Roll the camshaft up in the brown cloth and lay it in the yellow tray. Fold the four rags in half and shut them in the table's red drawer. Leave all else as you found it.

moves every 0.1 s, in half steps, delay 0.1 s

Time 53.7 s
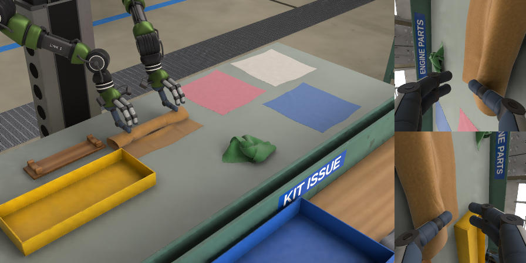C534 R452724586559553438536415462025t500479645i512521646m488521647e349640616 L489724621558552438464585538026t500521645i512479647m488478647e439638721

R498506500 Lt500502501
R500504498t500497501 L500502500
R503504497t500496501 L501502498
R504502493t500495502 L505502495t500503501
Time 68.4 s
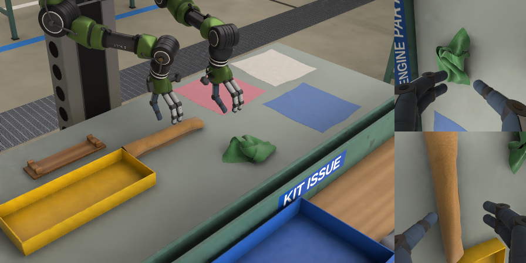C534 R483719591522595477565468431072t500455645i512544647m488544647e400642611 L534708591533588466439548563040t500529646i512472647m488472647e482640672

R454498507 L455500509 B514511500
R454500507 L454498507 B514511500
R454500507 L455500509 B514511500
R452500507 L454498507 B514511500
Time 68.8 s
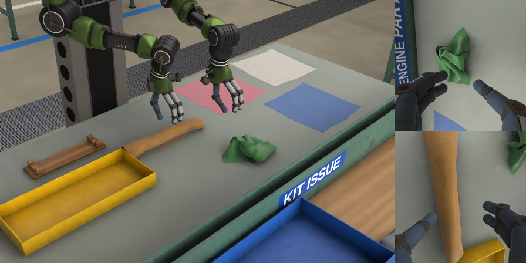C534 R483719591522595477565468431072t500455645i512544647m488544647e400642612 L534708591533588466439548563040t500529646i512472647m488472647e486641675

R454498507 L454498507 B513511500
R456498506 L456498506 B513510500
R456500506 L456498506 B513510500
R456500506 L456500506 B513510500
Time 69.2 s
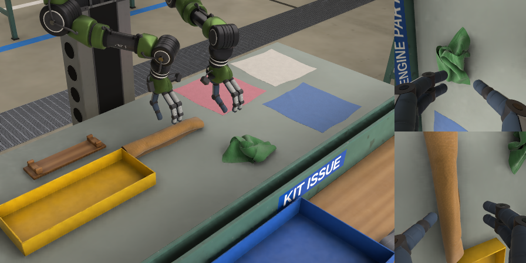C534 R483719591522595477565468431072t500455645i512544647m488544647e400642613 L534708591533588466439548563040t500529646i512472647m488472647e491641677

R458500506 L458500506 B512510500
R461498507 L462498505 B512509500
R463498507 L463498507 B511509500
R464498506 L464500506 B511509500
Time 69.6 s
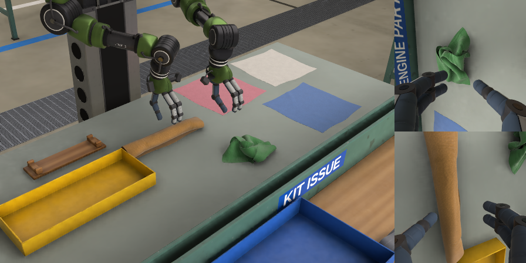C534 R483719591522595477565468431072t500455645i512544647m488544647e401641614 L534708591533588466439548563040t500529646i512472647m488472647e495642679

R464500506 L464500506 B510508500
R466500506 L468498505 B510507499
R468500505 L468498505 B509507499
R472500504 L470498505 B508507500
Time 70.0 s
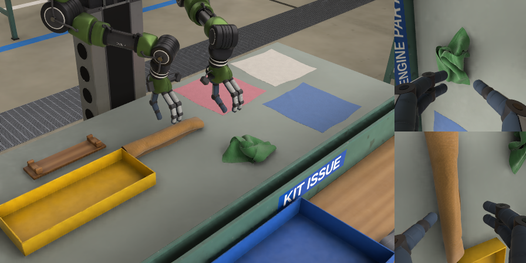C534 R483719591522595477565468431072t500455645i512544647m488544647e401640615 L534708591533588465439548563040t500529646i512472647m488472647e500642681

R474500504 L475500506 B507506501
R479498505 L477500506 B506505500
R479498505 L481500505 B506504500
R482498504 L482498502 B505504500
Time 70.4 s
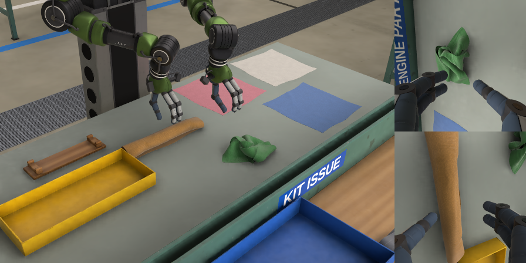C534 R482719592522595477565468431072t500455645i512544647m488544647e401639616 L534708592533588466439548563040t500529646i512472647m488472647e503642682

R486500501 L484498502 B504503500
R490500500 L488498503 B503502500
R490500502 L491498504 B502501500
hold
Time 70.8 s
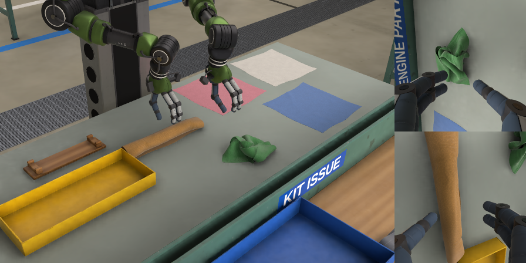C534 R482719591522595477565468431072t500455645i512544647m488544647e401639616 L533708591533588466439548563040t500529646i512472647m488472647e505642683

hold
hold
L498500500
hold
